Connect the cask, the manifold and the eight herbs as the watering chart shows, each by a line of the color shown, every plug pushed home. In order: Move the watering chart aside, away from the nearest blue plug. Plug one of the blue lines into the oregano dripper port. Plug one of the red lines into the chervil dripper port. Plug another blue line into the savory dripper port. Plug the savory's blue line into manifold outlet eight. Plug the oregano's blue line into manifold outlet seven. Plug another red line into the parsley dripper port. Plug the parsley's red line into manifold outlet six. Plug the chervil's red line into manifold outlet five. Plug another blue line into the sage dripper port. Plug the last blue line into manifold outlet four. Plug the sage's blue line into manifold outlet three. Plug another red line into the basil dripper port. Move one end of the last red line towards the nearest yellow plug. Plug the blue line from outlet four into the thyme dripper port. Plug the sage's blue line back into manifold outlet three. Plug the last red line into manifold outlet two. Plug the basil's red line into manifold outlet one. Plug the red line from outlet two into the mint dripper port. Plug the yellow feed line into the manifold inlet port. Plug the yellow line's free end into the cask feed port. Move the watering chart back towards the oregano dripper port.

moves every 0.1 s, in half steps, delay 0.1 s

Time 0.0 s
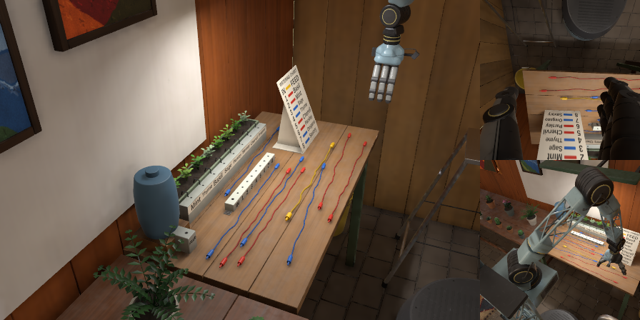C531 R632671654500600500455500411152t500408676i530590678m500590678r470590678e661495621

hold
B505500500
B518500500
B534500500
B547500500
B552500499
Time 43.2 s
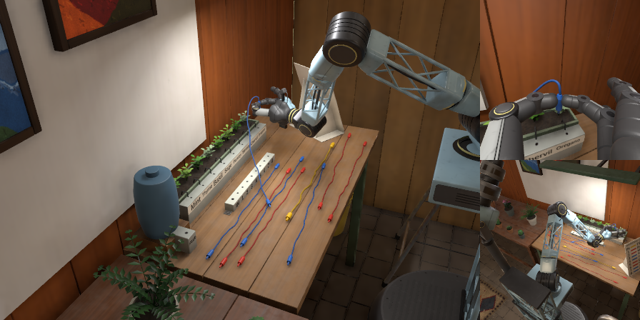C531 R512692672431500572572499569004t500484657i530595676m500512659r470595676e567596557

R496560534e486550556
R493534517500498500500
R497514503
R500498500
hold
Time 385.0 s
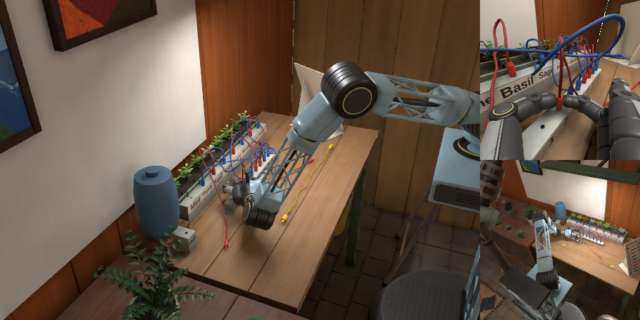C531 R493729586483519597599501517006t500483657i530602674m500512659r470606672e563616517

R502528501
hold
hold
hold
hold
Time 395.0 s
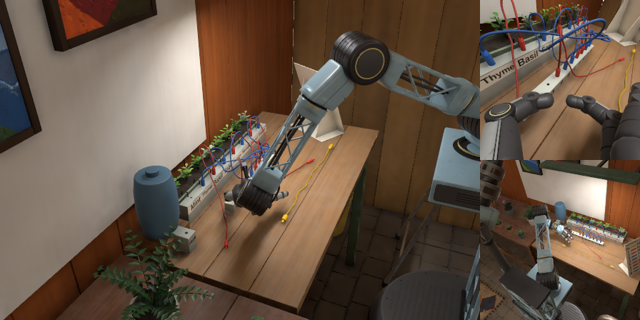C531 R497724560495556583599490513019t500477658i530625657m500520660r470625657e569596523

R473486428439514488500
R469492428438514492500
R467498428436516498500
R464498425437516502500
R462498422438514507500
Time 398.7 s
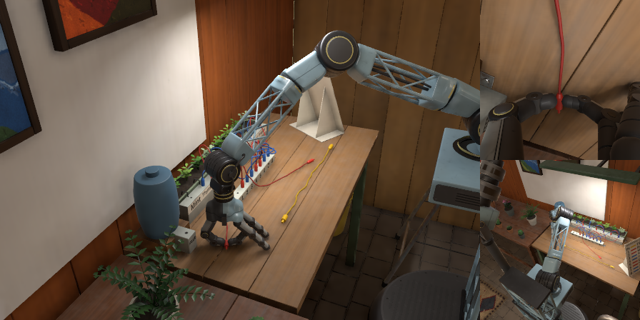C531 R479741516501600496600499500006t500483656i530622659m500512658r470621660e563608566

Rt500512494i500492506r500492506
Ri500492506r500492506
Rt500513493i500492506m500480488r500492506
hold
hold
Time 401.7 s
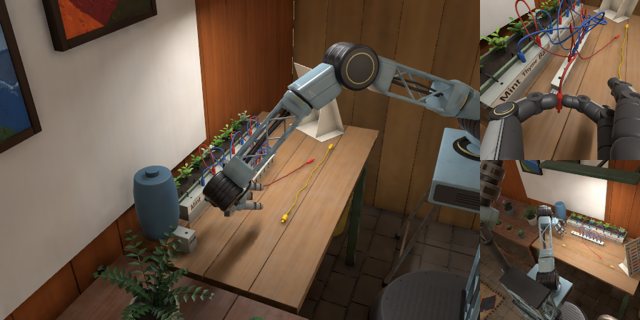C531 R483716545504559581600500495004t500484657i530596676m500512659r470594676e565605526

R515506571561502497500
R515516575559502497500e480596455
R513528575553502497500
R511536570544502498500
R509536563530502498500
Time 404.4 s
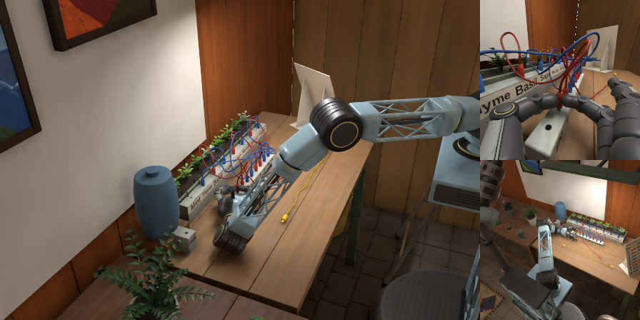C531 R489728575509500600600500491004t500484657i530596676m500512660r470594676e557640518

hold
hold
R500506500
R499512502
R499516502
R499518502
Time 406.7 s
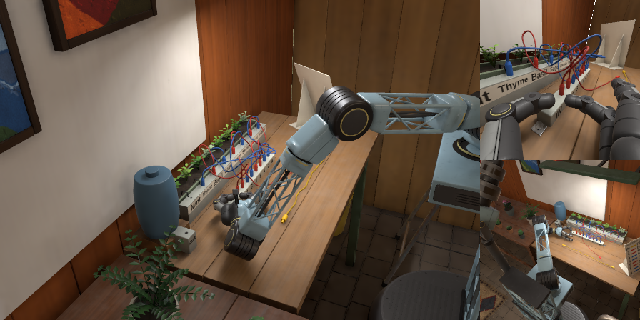C531 R488726560492511599600496509017t500479657i530604672m500519660r470604671e560629512

R537456486479472486500i500515489r500513491
R544456507478472483500i500512491r500512491
R548458522478472481500r500509493
R550460536479470479500
R548464541480470477500i500502498e553382576
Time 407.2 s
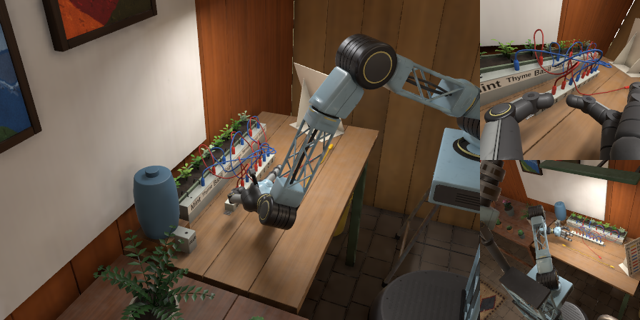C531 R498716559469531590592486537020t500478658i530623658m500521660r470624658e572597516

R549466546480468475500i500501499e559388584
R549468554478466475500
R550472558479462473500
R550472565479462471500
R548480570480460469500
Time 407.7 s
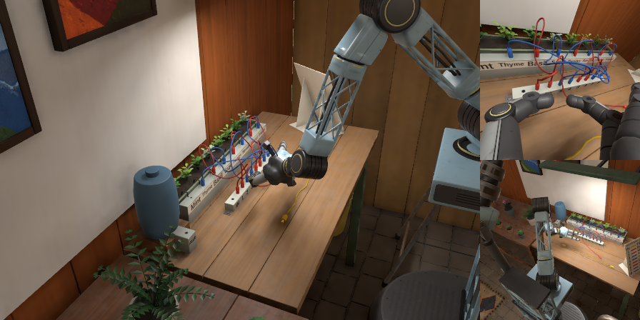C531 R510708571453554570571477566019t500478658i530625657m500521660r470624658e588568535

R547484574482460468500
R544490578482458468500
R539496580482458468500
R540500585483458466500
R537504586485456466500
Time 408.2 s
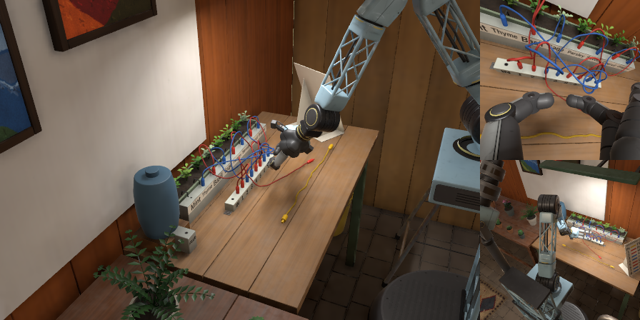C531 R521706590451576542534473590019t500478658i530625657m500521660r470624658e608551556

R536506584487456467500
R535510581487458467500
R533512579489460467500
R537516580491458468500
R546522584491456466500
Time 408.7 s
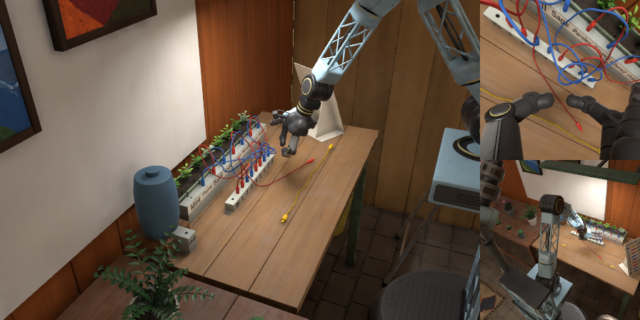C531 R531709609464592516491480597019t500478658i530625657m500521660r470624658e612549562

R556526585494456465500
R564530579496458463500
R573536571498458464500
R575544564499462466500
R571552550502468473500
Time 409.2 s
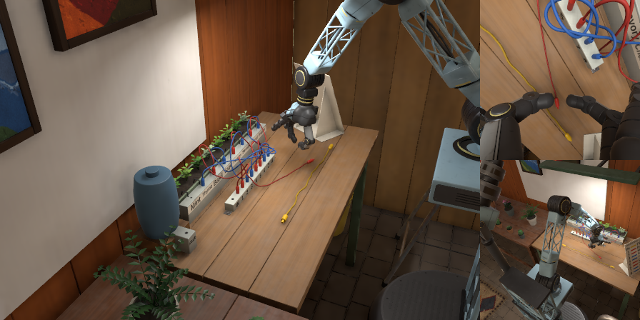C531 R548717629491600502449493586019t500478658i530625657m500521660r470624658e602557570

R556556535503476482500
R534556518503486488500
R514546508
R504526501
hold
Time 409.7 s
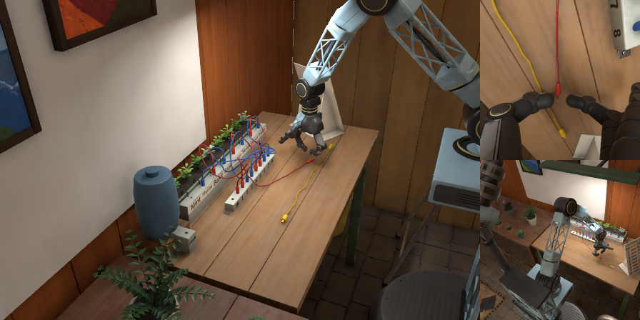C531 R559730636503600503437499578019t500478658i530625657m500521660r470624658e595566577

hold
hold
hold
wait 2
R500526500
R502548499
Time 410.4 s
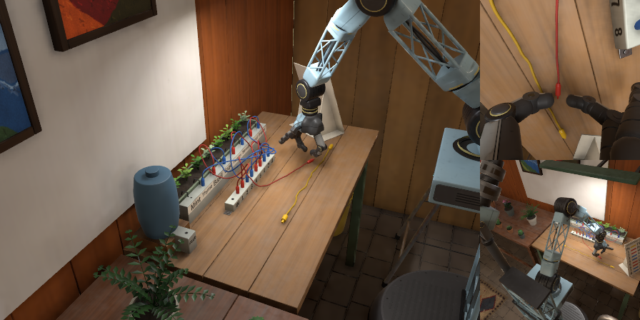C531 R559730635502600503437499578019t500478658i530625657m500521660r470624658e594566577

R502552499
R500536500
R500526500499500502500
R500522500
hold
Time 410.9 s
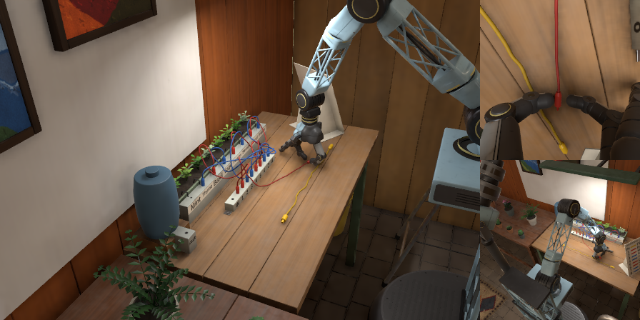C531 R559740635502600503437499578019t500478658i530625657m500521660r470624658e590572582

R500504500
Rt500499500
hold
Rt500501500m500499500
Rt500505501m500496501
hold
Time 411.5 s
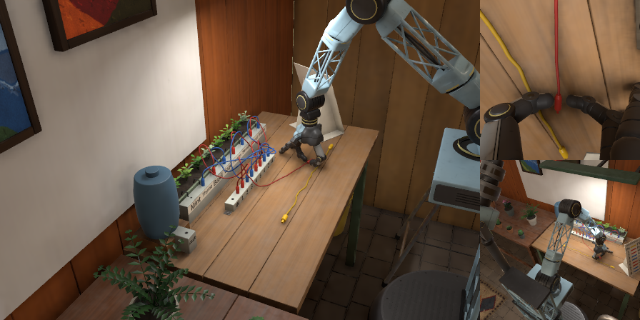C531 R559741635502600502437500578019t500478657i530625657m500520660r470624658e590573583

R500502500m500496500
Rt500504500m500495500
Rt500504500m500495500
Rm500495500
Rt500500499m500499499
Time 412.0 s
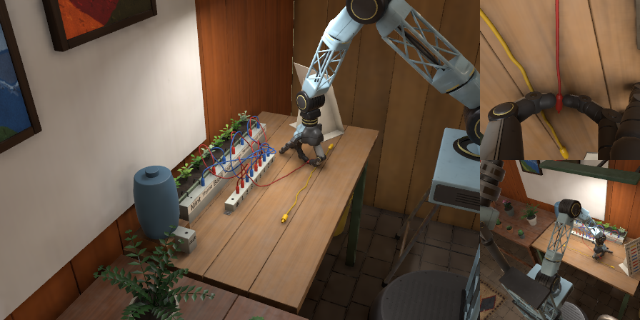C531 R559741635502600502437500578009t500482658i530625657m500514660r470624658e590573583

Rt500505497i500496503m500491495r500498501
Rt500511494i500493506m500483490r500495504
Rt500514492i500493506m500478486r500492507
Ri500492506r500493506
Rt500514492i500492506m500480487r500493505
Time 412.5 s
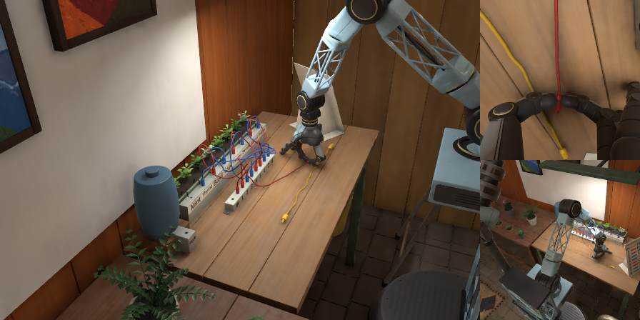C531 R559741635502600503437499578004t500483657i530620661m500511659r470617663e590573583

Rt500514493i500492506r500492506
Ri500492506
Ri500492505m500479487r500495504
Ri500492505
R502500499
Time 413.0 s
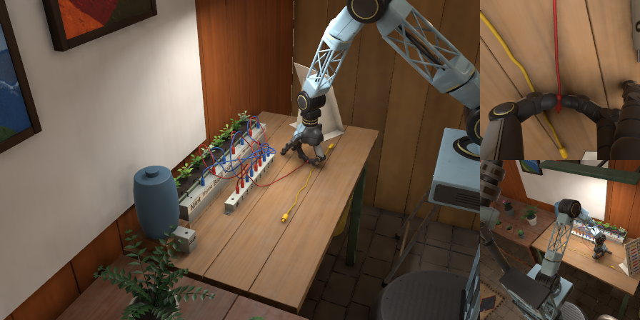C531 R559741636501600504437497578004t500484657i530615665m500511659r470613667e590572583

R502492499i500492505r500495503
R502482499
R501472498t500514492i500492505r500496502
R500460500i500492505r500494503
R500458500i500492505r500494504
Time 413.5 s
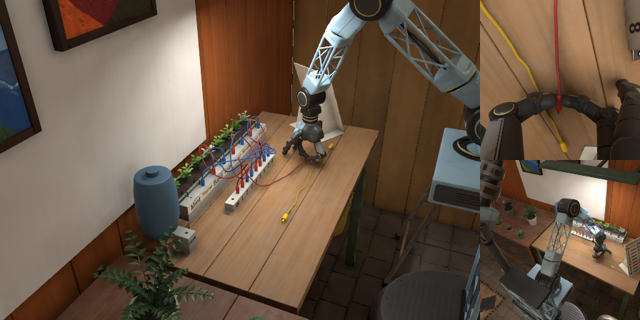C531 R559737635502600503437499578004t500484657i530605671m500511659r470607671e592570581

R500472500i500491504r500493504
R500490500
Ri500495502r500499500
Rr500499500
Ri500507497r500509494
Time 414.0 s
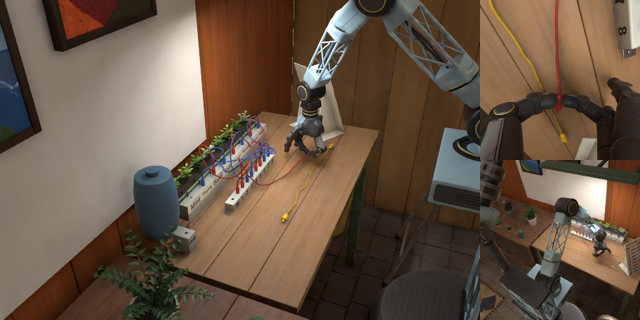C531 R559732635502600503437499578004t500484657i530595676m500511659r470600674e594567579

Ri500513493r500513492
Ri500513493r500513492
Ri500513492r500513491
Ri500513491r500512491
Ri500512491r500511491
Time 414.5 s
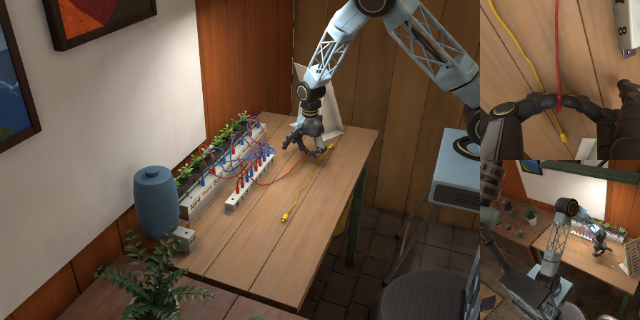C531 R559732635502600503437499578004t500484657i530611667m500511659r470616664e594567579

Ri500510492r500508493
hold
hold
hold
R499470496500504500500e510484480
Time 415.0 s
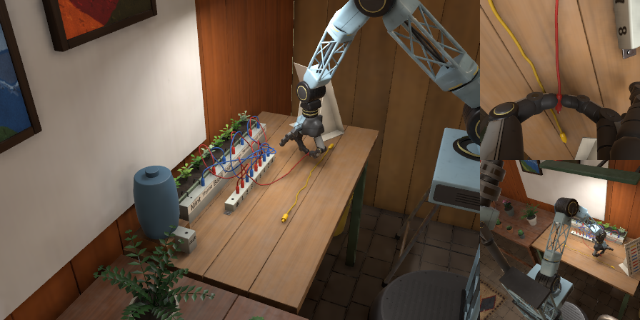C531 R559732635502600503437499578004t500484657i530622658m500511659r470626656e594567579

R498444487499508502500e525466466
R491436453498518506500e533454451
R486450419497528510500e536454440
R476468391496536513500e532460432
R473482379495542515500
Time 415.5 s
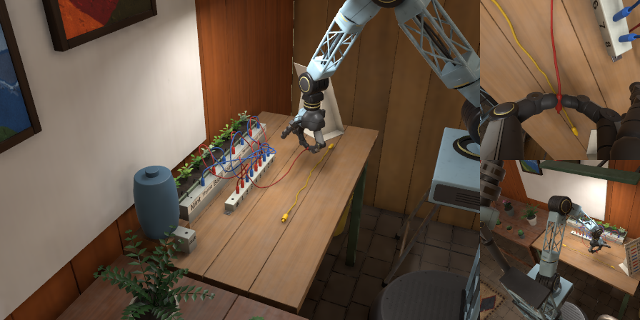C531 R557720624497600502450497586004t500484657i530622658m500511659r470626655e600559570

R467492380497544518500
R464494383498546520500
R459492386500546523500
R454492386501544525500
R447490391503542526500
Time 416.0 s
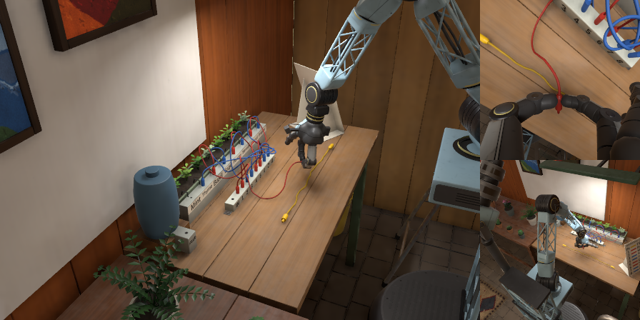C531 R547718594480598505489493599004t500484657i530622658m500511659r470626655e607552553

R444490392502542528500
R437486396506540531500
R434484399507538531500
R424482403509536532500
R417482405511532533500
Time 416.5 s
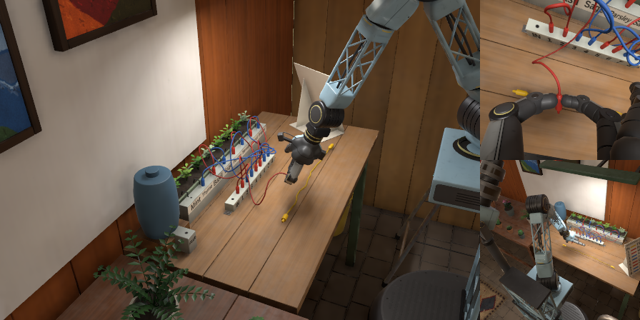C531 R530714567461590520528490596004t500484657i530623658m500511659r470626655e610550539

R410478415515528536500
R404476422516526536500e469536428
R398474428518522539500e462546422
R393474431520518539500e459556421
R386474441521514542500
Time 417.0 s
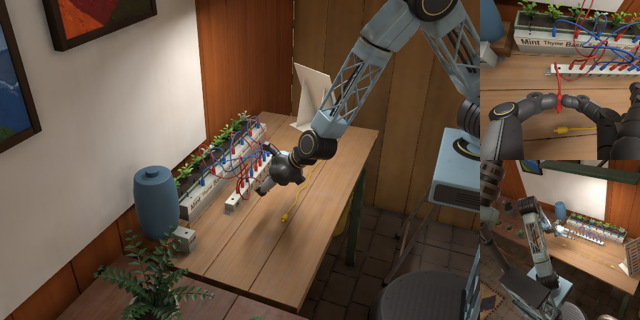C531 R506708547444571543553491584004t500484657i530623658m500511659r470626655e604557521

R382472455523510542500
R381462478525508543500
R385450502525506543500
R388448527525502543500e452574459
R388460542526500541500e442586470
